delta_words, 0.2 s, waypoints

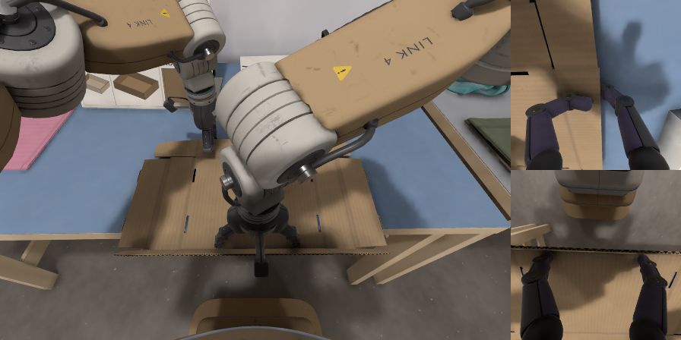R 3 421 150, 0 100 0, -100 0 -1, 126, tips 0 -74 146, 0 74 146. L -110 418 411, 0 100 6, 0 -6 100, 0, tips 0 0 146, 0 -11 108. Base. Head 0 52. Camera 1235, 0 79 61, 100 0 0

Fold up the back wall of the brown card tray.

R up 2t500500500i500500500 L right 0t500500500i500500500 B500500500
